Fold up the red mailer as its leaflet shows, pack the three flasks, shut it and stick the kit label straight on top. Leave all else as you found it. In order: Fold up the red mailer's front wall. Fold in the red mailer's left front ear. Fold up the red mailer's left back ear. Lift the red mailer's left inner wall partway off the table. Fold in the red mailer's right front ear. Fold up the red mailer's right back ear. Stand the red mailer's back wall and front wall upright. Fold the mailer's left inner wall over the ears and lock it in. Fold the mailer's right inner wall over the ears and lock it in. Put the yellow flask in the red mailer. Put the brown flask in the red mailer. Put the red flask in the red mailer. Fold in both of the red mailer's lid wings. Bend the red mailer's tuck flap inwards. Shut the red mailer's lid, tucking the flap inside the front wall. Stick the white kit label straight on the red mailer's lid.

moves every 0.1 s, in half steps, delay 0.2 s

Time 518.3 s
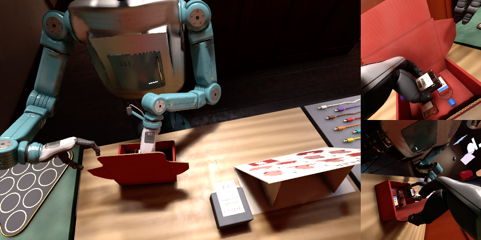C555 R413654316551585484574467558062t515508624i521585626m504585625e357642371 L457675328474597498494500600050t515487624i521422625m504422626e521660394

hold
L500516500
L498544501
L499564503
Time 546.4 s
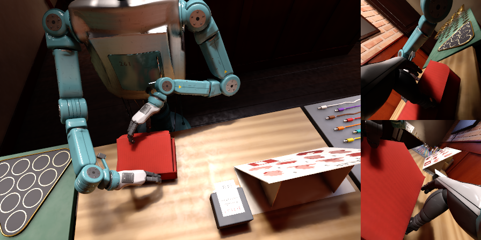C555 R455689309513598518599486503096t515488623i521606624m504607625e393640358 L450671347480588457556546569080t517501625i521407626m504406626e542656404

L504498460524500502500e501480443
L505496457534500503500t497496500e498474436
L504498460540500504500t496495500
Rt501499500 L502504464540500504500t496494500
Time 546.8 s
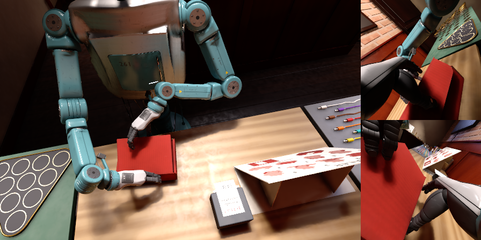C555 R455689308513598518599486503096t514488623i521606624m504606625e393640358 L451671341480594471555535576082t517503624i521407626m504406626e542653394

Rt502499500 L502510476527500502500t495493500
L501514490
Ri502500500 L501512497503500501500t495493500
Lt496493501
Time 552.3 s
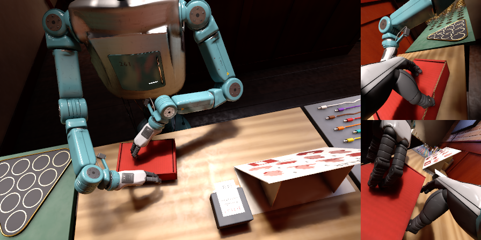C555 R455689308513598518599486503094t517492622i521595627m504607625e393640358 L451682342475597508555507583077t514499624i521406625m505407625e541651389

hold
Lt501501500
hold
Ri500501499 Lm499504500
hold
Ri500502499
Ri500499501
Ri500498501
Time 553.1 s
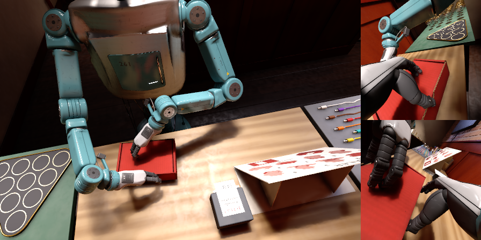C555 R455689308513598518599486503095t517492622i521596626m504607625e393640358 L451682342475597508555507583078t515500624i521406625m504407625e541651389

Ri500498501
Ri500500499
Ri501501499
Ri501502499
Lm499503500
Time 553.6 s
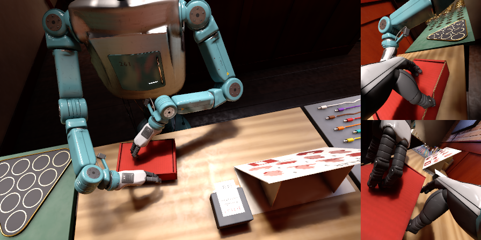C555 R455689308513598518599486503094t517492622i520595626m504606625e393640358 L451682342475597508555507583078t515500624i521406625m504407625e541651389

Ri500501500
Ri500499500
Ri500499501
Ri500498501
Ri500498501 Lm499503501
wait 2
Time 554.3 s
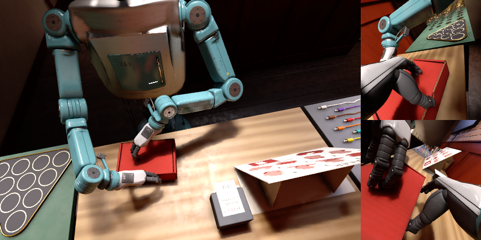C555 R455689308513598518599486503094t517492622i521595627m504606625e393640358 L451682342475597508555507583078t515500624i521406625m504407625e541651389

hold
Ri500500499
Ri500501499
hold
Ri501508499
Ri501509499 Lm499502500
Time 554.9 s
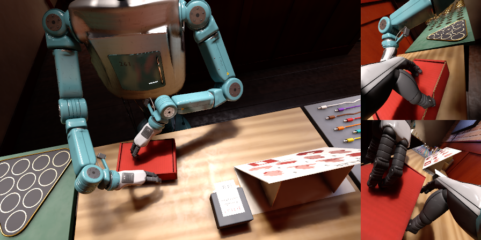C555 R455689308513598518599486503094t517492622i521595626m504606625e393640358 L451682342475597508555507583078t515500624i521406625m504407625e541651389

Ri500509498
hold
hold
Lm499502501
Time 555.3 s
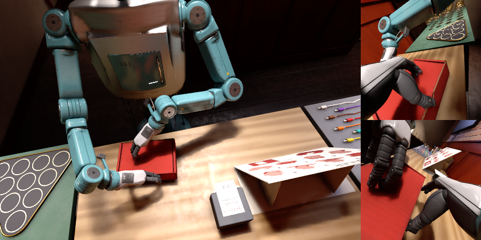C555 R455689308513598518599486503096t517492622i521603625m504606625e393640358 L451682342475597508555507583078t515500624i521406625m504407625e541651389

hold
hold
Lm499501501
Rt501500500
hold
hold
Lm499500500
hold
hold
hold
hold
hold
Rt500501500
hold
Lm500500501
hold
hold
Lm499499500
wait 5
Lm499499501
hold
Rt500500501
hold
hold
R499480491t499505503i500499500m500498500 L501478502t500498500i500502500m499501501
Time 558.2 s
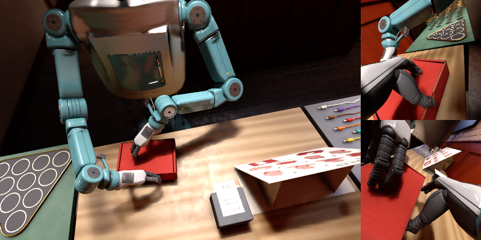C555 R455689308513598518599486503096t517492622i521603625m504607625e393640358 L451682342475597508555507583078t515500624i521406625m504407625e541651389

R499456487500502500500t499514502i500494500m500492500 L509452499502500499500t500492500i500508500m500507500
R497428495495504508500t499515501i501490500m500487500 L543452486488494503500t500488500i500512500m501512500e542476503
R496412512493506519500t499509499i501492499m500487500 L582474474474488504500t500488500i500512500m501512499
R496410528489506532500t499506499i500491499m500488500 L605496469468484505500t500489500i500512500m500512500
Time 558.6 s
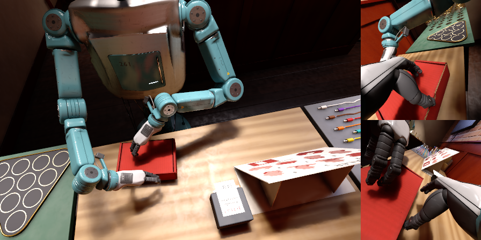C555 R455683307512598517599487502085t516500625i520598626m504602625e391638357 L452676341475597507554508584070t515496624i521411625m504411626e545648388

R496418535485506542500t499509499i500488500m500488500e480474482 L609508467466484506500t500490500i500512500m500512500
R493426539483508545500t500512500i500487500m500488500e477456470 L608514465466484506500t500490500i500512500m500512500
R492438537484508543500t500511500i500487500m500488500e484444465 L607516463465484505500t500491500i500505500m500505500
R496464524491506527500t500504500i500493500e493460476 L607516463465482505500t500492500i500505500m500505500
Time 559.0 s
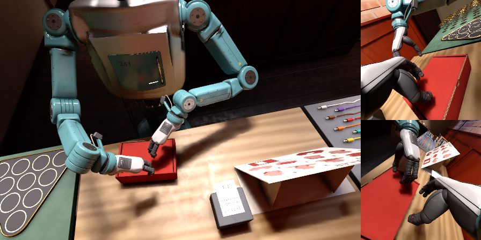C555 R452662313484599505599516497055t515514624i521582625m504584625e386633353 L477675333472594478543532585037t515481624i521429625m504428626e562642404

Rt500503500i500497500m500499500 L606516466466482506500t500497500m500504500
Rt500499500i500499500m500499500 L605516465466484506500t500501500i500501500m500501500
Rm500499500 L605516465465484505500t500494499i500505499m500503499
R500500500t501507499i500494499m500496499 L605516465465484505500t500498500i500501500m500501500
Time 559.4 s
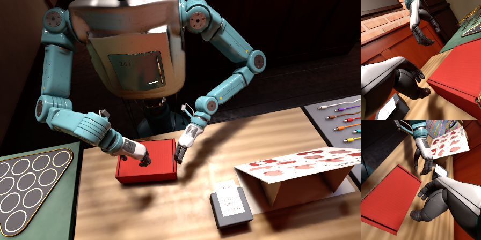C555 R451658316472596501596528493043t515519624i521576625m504577625e385628350 L497678325472585456532552579027t515474625i521433625m504433625e567640420

Rt500502500i500498500m500498500 L605520465465484505500t500494499i500503499m500502499
Rt500502500i500499500 L603530466465482505500t500501500i500498500m500500501
Rt500509499i500495500m500497500 L593538469470484504500
Rt500501500i500500501m501500500 L557526482480490502500
